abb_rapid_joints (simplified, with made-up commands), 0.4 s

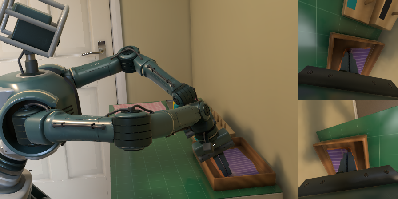R joints 96 39 -102 92 -106 68 -31, 586 -183 37, 41 0 -91, -91 2 -41, 2. L joints 106 10 -118 78 88 -59 -20, 590 31 35, 40 0 -92, 92 -1 40, 2. Torso joints 252. Base. Camera 254 -1339 582, 10 96 -25, 99 -11 -6
T_ROB_R: MoveAbsJ [95.8,38.5,-101.9,91.6,-105.9,67.6,-31.3], v10, fine, tool0;
T_ROB_R: g_MoveTo 2.2;
T_ROB_L: MoveAbsJ [106.0,10.4,-118.2,78.4,87.9,-59.4,-20.3], v10, fine, tool0;
T_ROB_L: g_MoveTo 2.0;
Set_torso [252.3];
Set_base [0.0,0.0,0.0];

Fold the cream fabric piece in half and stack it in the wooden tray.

T_ROB_R: MoveAbsJ [96.1,39.1,-101.8,92.7,-105.9,68.0,-30.8], v20, fine, tool0;
T_ROB_R: g_MoveTo 23.3;
T_ROB_L: MoveAbsJ [106.4,10.8,-118.1,79.5,87.8,-59.6,-19.7], v20, fine, tool0;
T_ROB_L: g_MoveTo 22.0;
Set_base [-0.1,0.1,0.0];
